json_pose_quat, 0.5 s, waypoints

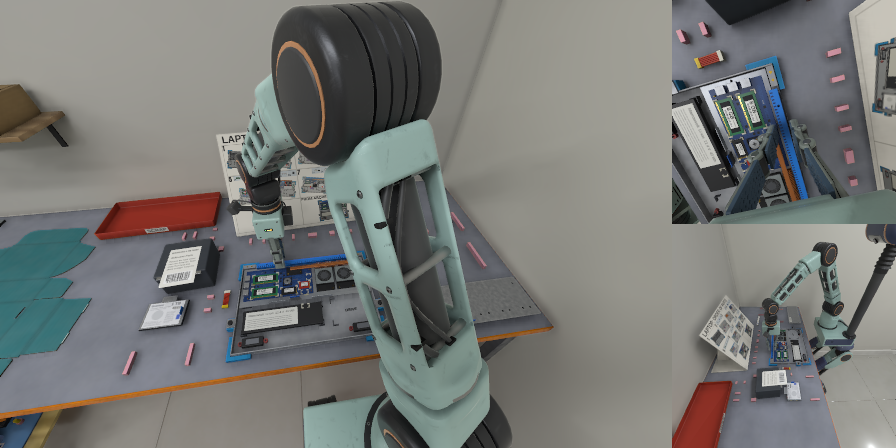R 449 214 843, 0 0 -100, 100 0 0, 23. Base. Camera 1 123 1383, 71 -10 -69, -14 -99 0
{"arm": {"position": [0.449, 0.214, 0.843], "rotation": [0.002, -0.707, -0.707, 0.000], "gripper": 0.023}, "base": [0.000, 0.000, 0.000]}

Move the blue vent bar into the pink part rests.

{"arm": {"position": [0.450, 0.215, 0.833], "rotation": [-0.001, -0.704, -0.710, 0.003]}}
